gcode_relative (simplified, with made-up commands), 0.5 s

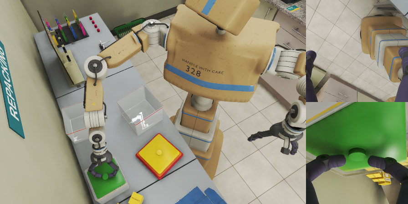R 590 -303 924, 47 20 -86, -38 93 1, 31, tips 0 -24 130, 0 23 131. L 300 298 1151, 0 0 -100, 0 -100 0, 126, tips 0 75 146, 0 -74 147. Base. Camera 740 28 1925, -50 -23 -83, -37 93 -4

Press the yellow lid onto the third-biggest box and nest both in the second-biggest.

T1 G91 G1 X-6.2 Y5.6 Z16.1 A-0.2 B0.1 C-0.5 S38.1
T1 M100 (thumb) 0.0 -3.4 -0.8
T1 M100 (index) 0.0 3.9 -0.9
